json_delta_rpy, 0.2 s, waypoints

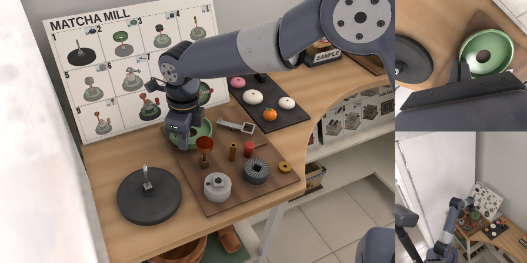R 547 -264 35, 0 0 -100, -15 -99 0, 4. Camera 453 244 596, 9 -70 -71, -99 -14 1

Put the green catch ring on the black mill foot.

{"arm": {"position": {"x": 1.2, "y": 3.7, "z": 34.8}, "rotation": {"roll": -0.2, "pitch": -0.1, "yaw": 0.0}, "grip": 0.00}}
